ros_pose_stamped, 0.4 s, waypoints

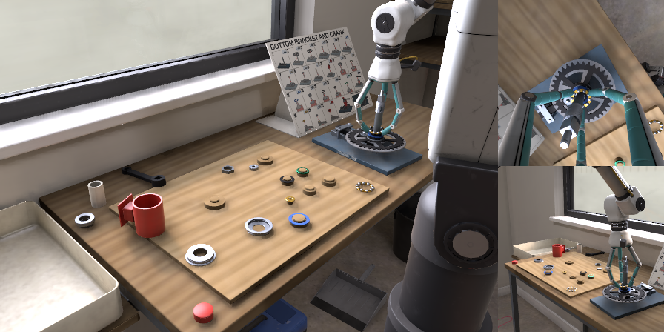R 156 -696 83, 0 -12 -99, 2 99 -12, 38, tips 0 -24 199, 21 13 199, -24 15 200. Base. Camera 76 456 532, 33 -82 -46, -93 -37 0
pose: {position: {x: 0.1562, y: -0.6962, z: 0.0833}, orientation: {x: -0.012, y: -0.998, z: 0.058, w: 0.001}}
gripper: {position: 0.0383}
thumb: {thumb_x: 0.0000, thumb_y: -0.0242, thumb_z: 0.1987}
index: {index_x: 0.0208, index_y: 0.0132, index_z: 0.1991}
middle: {middle_x: -0.0237, middle_y: 0.0145, middle_z: 0.1998}
base: {forward: 0.0000, left: 0.0000, turn_left: 0.000}

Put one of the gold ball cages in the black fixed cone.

pose: {position: {x: 0.1559, y: -0.6974, z: 0.0797}, orientation: {x: -0.013, y: -0.998, z: 0.061, w: -0.001}}
gripper: {position: 0.0238}
thumb: {thumb_x: 0.0000, thumb_y: -0.0150, thumb_z: 0.1964}
index: {index_x: 0.0066, index_y: 0.0058, index_z: 0.1950}
middle: {middle_x: -0.0083, middle_y: 0.0067, middle_z: 0.1955}
base: {forward: 0.0001, left: 0.0001, turn_left: 0.000}
